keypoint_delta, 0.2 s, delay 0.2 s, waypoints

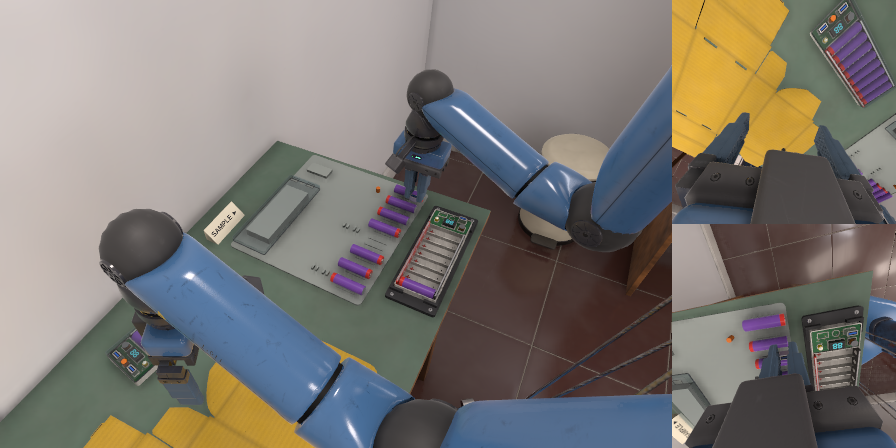R 138 658 683, -1 100 0, 87 1 -48, 14. L -195 569 289, 0 100 0, 2 0 100, 94. Camera 717, -2 74 67, 100 3 0

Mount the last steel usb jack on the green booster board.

R554506477506501497498500502 L500500499500500502499500502
